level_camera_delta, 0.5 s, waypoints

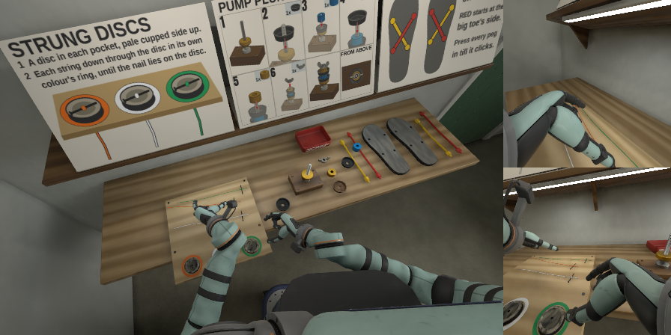R 20 739 240, -76 65 -9, -12 0 99, 39, tips 13 4 105, 12 75 105, 5 37 62. L -169 713 323, 7 64 77, 100 0 -8, 60, tips 13 10 103, 13 -89 103, 5 -36 62. Base. Camera 802, -4 84 54, 100 4 0

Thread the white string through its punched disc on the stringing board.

R502499500500499500501t500500500i501500500m500499500 L502499500500500500499t500500500i500500500m500500499 B509415562
